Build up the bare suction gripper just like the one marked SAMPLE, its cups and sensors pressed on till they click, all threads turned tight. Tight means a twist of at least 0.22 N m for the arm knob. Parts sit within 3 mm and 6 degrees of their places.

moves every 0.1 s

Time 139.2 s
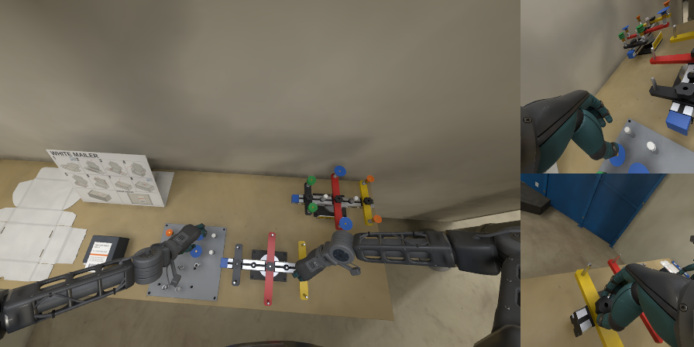C567 R543703238500600499416500446027t515524625i524567625m506566625r489543556e629596247 L442694265501600500446500416037t515479624i524427626m506427625r490460566e363590215

R500504500500503500500
R500503500500516500500
R501501500500530501500t501514497
R501501500501535501500t501516496i499492498m500494498
R501501500501533500500t502517496i499491498m500493498
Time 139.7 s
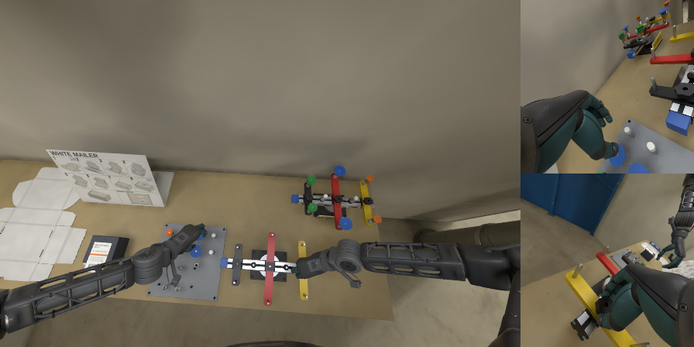C567 R543704238499600499402499478027t514525624i524567625m506566625r489543556e634597238 L442695265501600500446500416037t515479624i524427626m506427625r490460566e363590215

R501501500500530500500t502518495i499490498m500492497
R501502500500529500500e509507465
R501502500500529500500
R501501500501529500500t503518495e504507469
R501501500501530500500
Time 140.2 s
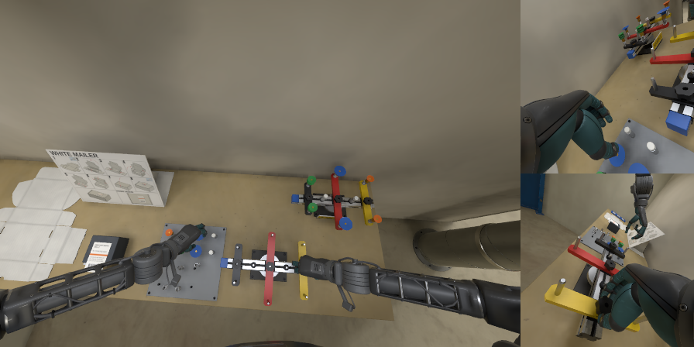C567 R543703237500600499405500530026t513525624i524566626m506566625r489543556e638601220 L442694265501600500446500416037t515479624i524427626m506427625r490460566e363590215

R501502500501532501500
R501501500501534501500e497512471
R501499501501526500500t504518495
R501497501500513500500
R500497500t504515497i498491498m500493498
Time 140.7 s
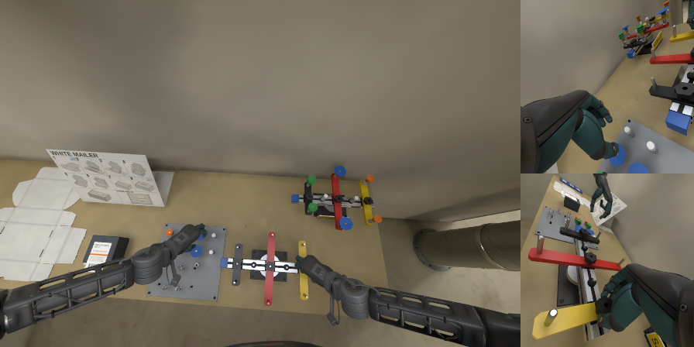C567 R543703238499600500428499569026t514525624i525567626m506567625r489543556e637604209 L442694265501600499446500416037t515479624i524427626m506427625r490460566e363590215

R500497500t503513497i498492498m500494498
Rt503515496i498491497m500493497
Rt503517496i498490497m500492497
Rt503518496i498489497
Rt503518495
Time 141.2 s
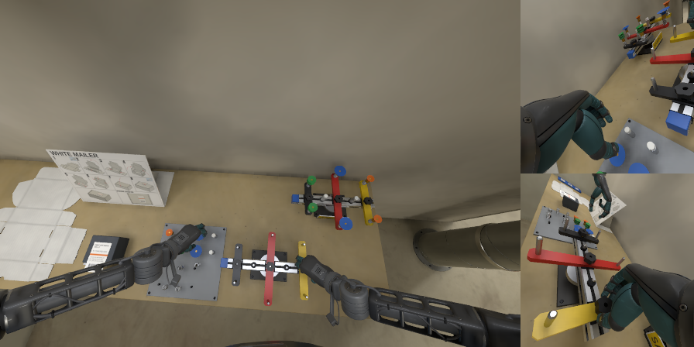C567 R543703238499600500428499570027t515525625i524567626m507567626r489543556e637605209 L442694265501600500446500416037t515479624i524427626m506427625r490460566e363590215

Rt503517496i499490497
R500498500t501508499i499495499m500496499
R500499500t500499500i500501500m500501500
R500500500t500498500i500502500m500502500
Rt500496500i500504500m500504500
R494500501t500493499i500509499m500509499r500499503
R484499501501500499500i500507499m500507499r500499505
R479499502t500497500i500504500r501499505
R481499504500500499500t501502500m500501500r501499506
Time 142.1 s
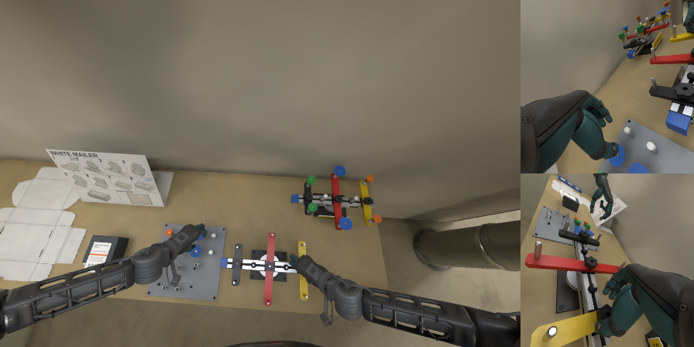C567 R538703238499600500428499570049t514512624i524576625m507576625r489542560e634609209 L442694265501600500446500416037t515479624i524427626m506427625r490460566e363590215

R486499509t502507500i500499500r501499505
R490500514t501510500r500499504
R496500517t499513499r500499503
R503500519t495513499
R510500517t492510498
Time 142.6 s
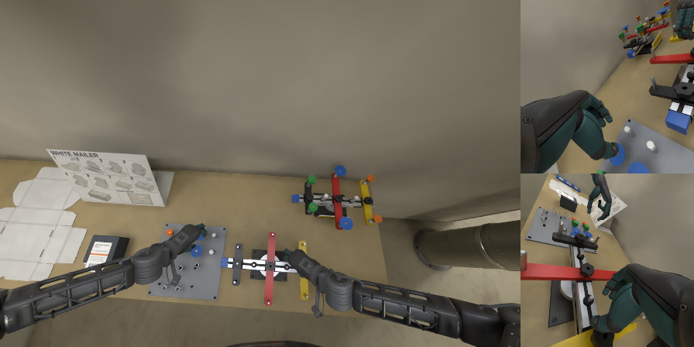C567 R533702243499600500429500570040t523520624i524575625m507576625r490540566e632613212 L442694265501600500446500416037t515479624i524427626m506427625r490460566e363590215

R516501513t489505499
R519501505t490498500
R518502497t494495501
R514501491t497492501
R509501487t500491501
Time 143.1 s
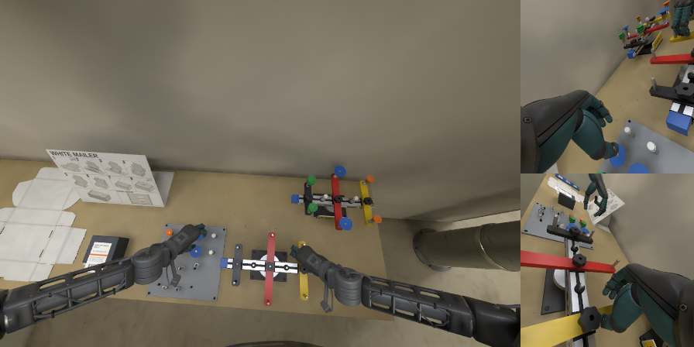C567 R541702245500600501428500570034t510526623i524575625m507576625r490540566e635607212 L442694265501600500446500416037t515479624i524427626m506427625r490460566e363590215

R504501485t502490501
R498501484t504491501
R491501485t506493501
R486501489t508497501
R484500496t507501501
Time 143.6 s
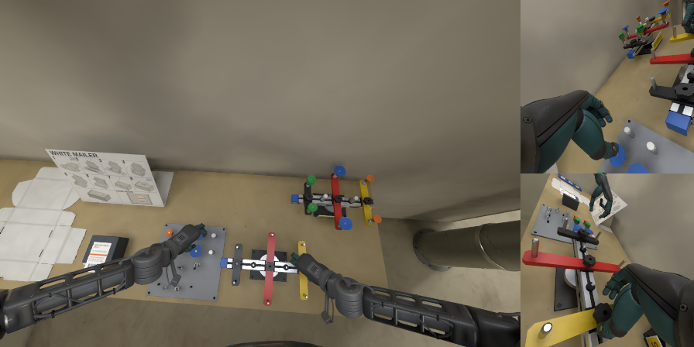C567 R539703239500600500428500570049t511511624i524575625m507576625r490540566e635608209 L442694265501600500446500416037t515479624i524427626m506427625r490460566e363590215

R483500502t508504501
R486500509t506507500
R490499514t503510500
R497499517t500512500
R503500518t496512499
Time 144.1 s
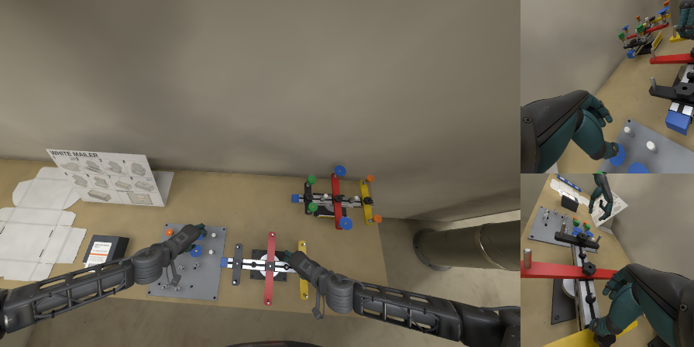C567 R534703242500600499428500570047t524513625i524575625m507576625r490540566e632613210 L442694265501600500446500416037t515479624i524427626m506427625r490460566e363590215

R510500517t493510499
R516500513
R519501505t489499500
R518502497t489494501
R515503490t491490501
